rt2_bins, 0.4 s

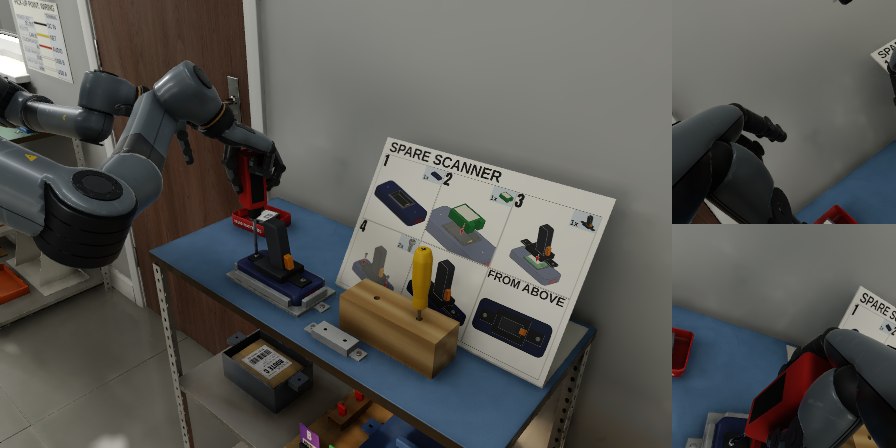R 584 -12 196, 0 6 -100, 100 0 0, 35, tips 10 19 123, 26 69 125, 6 73 124, -14 43 56. L 544 147 235, 50 -9 -86, -86 -20 -48, 71, tips 17 13 122, 29 -105 124, 6 -43 75, -13 -40 67. Base. Camera 346 -958 610, 35 82 -46, 92 -39 0

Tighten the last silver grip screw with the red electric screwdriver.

0 129 130 137 130 125 133 201 130 128 128 128 128 128 128 127 128 128 128 128 128 128 128 128 128 128 67 128 128 128 128 128 128 128 128 128 128 128 128 128 128 128
